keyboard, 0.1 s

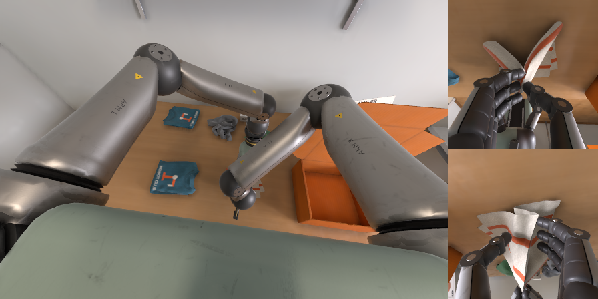R 74 670 208, 8 93 36, -98 0 20, 40, tips 0 -28 145, 23 29 146, 0 29 147, -23 30 146. L 100 606 295, -5 97 -24, 98 0 -20, 1, tips 0 8 144, 23 -8 146, 0 -11 146, -23 -7 146. Base. Head 7 57. Camera 1564, 0 84 54, 100 0 0

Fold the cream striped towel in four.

R> x5 ring 0 -2 0 L> x1
